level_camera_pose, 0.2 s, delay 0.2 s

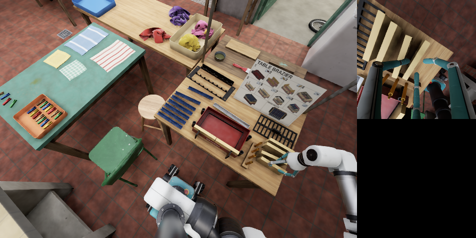R 548 876 104, 0 100 0, -57 0 -83, 44, tips 0 -29 199, 24 14 200, -24 14 199. Base. Camera 971, -1 91 41, 100 1 0
R637719276500600500443500417044t500500500i500500500m500500500 B500500500

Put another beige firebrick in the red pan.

R637720276500600500443500418044t500500501i499500500
